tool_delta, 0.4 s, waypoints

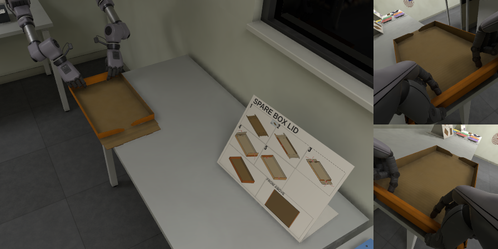R -515 1018 1468, 17 95 26, 62 10 -78, 17, tips 15 24 124, 22 68 125, 5 44 74, -11 40 66, -27 38 59. L -393 1019 1539, -31 95 -2, -38 -10 92, 12, tips 15 -26 124, 22 -63 125, 5 -43 71, -11 -40 63, -27 -38 56. Camera 1786, 0 66 75, 100 0 0

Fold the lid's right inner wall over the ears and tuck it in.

R498498502501500500494t500506500i500496500m500500499r500500500l500500499 L500501503499500500488t502474491i498522491m500500495r500499496l500499497
